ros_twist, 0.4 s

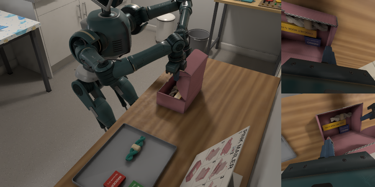R 503 -116 996, 0 23 -97, 0 97 23, 0. L 480 111 894, 35 -1 -94, 0 100 -1, 0. Base. Camera 872 -1025 1682, -41 66 -63, 85 53 0

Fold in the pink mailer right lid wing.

right_twist: {linear: {x: 0.026, y: -0.105, z: 0.000}, angular: {x: 0.00, y: 0.00, z: 0.00}}
right_gripper: {position: 0.000}
left_twist: {linear: {x: 0.000, y: 0.000, z: 0.000}, angular: {x: 0.00, y: 0.00, z: 0.00}}
left_gripper: {position: 0.000}
cmd_vel: {linear: {x: 0.000, y: 0.000}, angular: {z: 0.000}}
